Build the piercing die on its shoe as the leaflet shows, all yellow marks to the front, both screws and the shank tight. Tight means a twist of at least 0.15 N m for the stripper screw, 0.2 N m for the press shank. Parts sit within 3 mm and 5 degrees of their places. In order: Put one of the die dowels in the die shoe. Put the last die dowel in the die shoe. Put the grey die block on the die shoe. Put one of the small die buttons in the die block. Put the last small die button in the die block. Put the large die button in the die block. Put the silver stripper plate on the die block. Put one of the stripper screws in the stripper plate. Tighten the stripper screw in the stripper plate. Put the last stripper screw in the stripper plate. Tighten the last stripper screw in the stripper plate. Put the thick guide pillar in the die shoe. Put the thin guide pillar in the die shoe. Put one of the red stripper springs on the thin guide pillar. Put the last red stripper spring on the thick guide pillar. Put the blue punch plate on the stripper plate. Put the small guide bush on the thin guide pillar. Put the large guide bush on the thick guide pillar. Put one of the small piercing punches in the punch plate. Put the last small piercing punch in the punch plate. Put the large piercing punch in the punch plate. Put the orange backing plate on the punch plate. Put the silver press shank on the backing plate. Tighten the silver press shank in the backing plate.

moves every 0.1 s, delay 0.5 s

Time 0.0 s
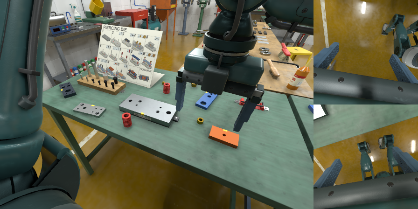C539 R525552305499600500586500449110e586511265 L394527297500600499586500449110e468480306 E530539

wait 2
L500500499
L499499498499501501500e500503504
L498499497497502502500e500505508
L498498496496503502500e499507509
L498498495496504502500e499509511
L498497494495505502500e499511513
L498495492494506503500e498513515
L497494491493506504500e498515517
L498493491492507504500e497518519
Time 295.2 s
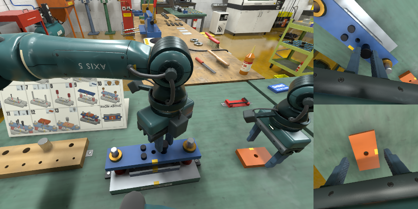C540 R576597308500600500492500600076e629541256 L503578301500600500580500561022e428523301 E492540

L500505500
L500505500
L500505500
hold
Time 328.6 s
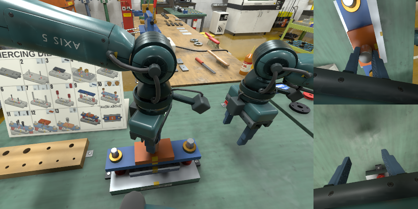C540 R554582316500600500512500401066e619541282 L496576300500600500464500407025e425501291 E492540

L501500499499556501500
L501500499499556501500
L501500499499556501500
L501500499499557501500
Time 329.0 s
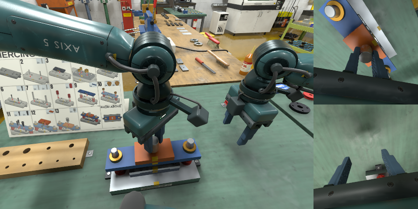C540 R554582316500600500512500401066e619541282 L496576300500600500419500442025e423506293 E492540

L501500499499557501500
L502500499499557501500
L502500499500556502500e502509504
L502500499500556501500
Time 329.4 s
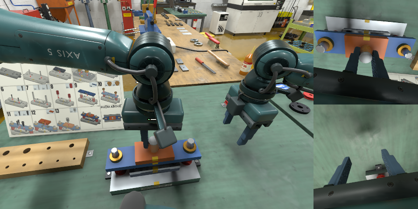C540 R554582316500600500512500401066e620541282 L496576300501600500402501522025e421513296 E492540

L502500499500557501500
L502500499499557501500
L502500499499557501500
L502500499500556501500
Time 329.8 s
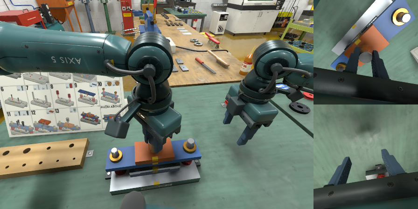C540 R554582316500600500512500401066e620541282 L496576300501600500452500588025e421519298 E492540

L502500498500556501500
L502500498499556501500
L502501499499557501500
L502500499499557501500
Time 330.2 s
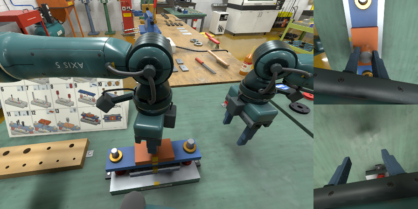C540 R554583316500600500512500401066e620541282 L496576301501600500535500594025e421524299 E492540

L502500498499556501500e502504501
L502500498499556501500
L502500498499556502500
L501500499499557502500
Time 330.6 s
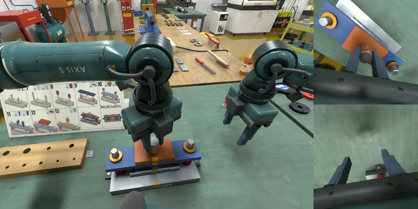C540 R554583316500600500512500401066e620541282 L496576301501600501593499536025e421528300 E492540

L501500499499555501500
L501500499499546501500
L501500498500535501500
L501500498500520501500
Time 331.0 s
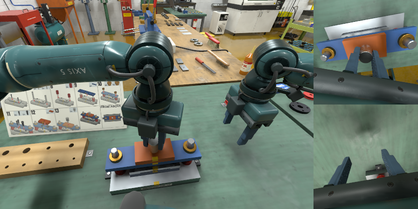C540 R554582316500600500512500401066e620541282 L496576300500600501589500455025e422530301 E492540

L501500499
hold
hold
L501500499500501501510
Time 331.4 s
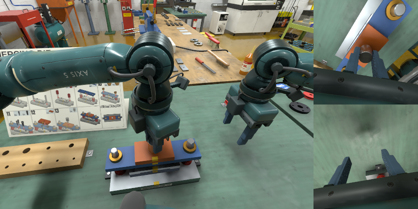C540 R554582316500600500512500401066e620541282 L496576300501600500541500409025e422533301 E492540

hold
hold
L500500500
L500500500500497500500
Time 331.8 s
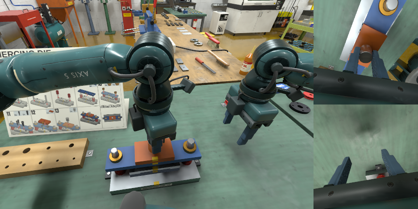C540 R554582316500600500512500401066e619541282 L496576301500600500536500407025e422534301 E492540

L500500500500487500500
L500500500500474499500
L500500500500460499500
L500500500500450500500
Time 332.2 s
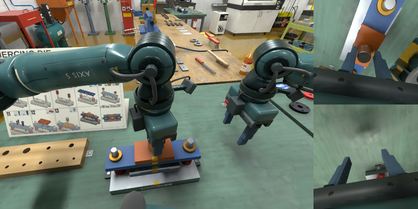C540 R554582316500600500512500401066e619541282 L496576300500600500535500406035e423533302 E492540

L500500500500446500500
L500500500501444499500
L500500500501444499500e498489498
L500500500500445499500
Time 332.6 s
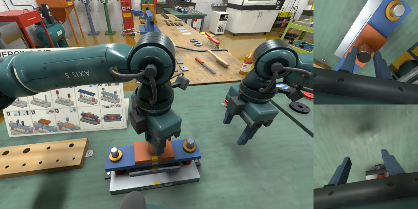C540 R554582316500600500512500401066e619541282 L496576300500600500567500426035e422533301 E492540

L500500500500445499500
L499500500500445500500
L500500500500445500500
L500500500501444499500
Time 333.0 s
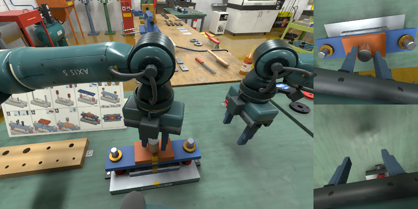C540 R554582316500600500512500401066e619541282 L496576300500600500600500501035e422529301 E492540

L500500500501444499500e498489497
L500500500500445499500
L500500501500445499500
L500500501500445500500
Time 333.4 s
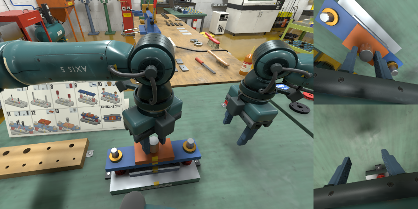C540 R554583316500600500512500401066e619541282 L496576300500600500566500575035e422526300 E492540

L500500500500445500500e501486496
L500500500501444499500
L500500500501444499500
L499500500500445500500
